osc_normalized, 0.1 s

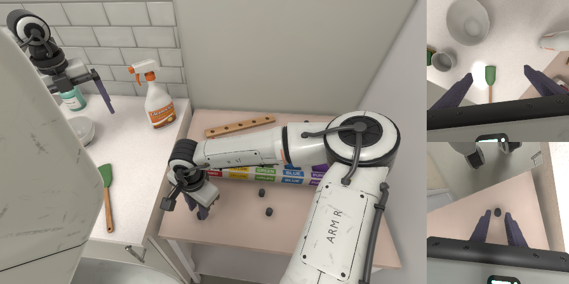R 367 -81 909, 0 1 -100, 52 86 0, 35. L 537 261 1098, 0 0 -100, 64 -77 0, 128. Base. Camera 98 -192 1538, 64 12 -76, 12 -99 -6

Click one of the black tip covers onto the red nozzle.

[-0.001, 0.000, -0.042, 0.000, 0.000, 0.000, 0.46, 0.000, 0.000, 0.000, 0.000, 0.000, 0.000, -1.00, 0.000, 0.000, 0.000]
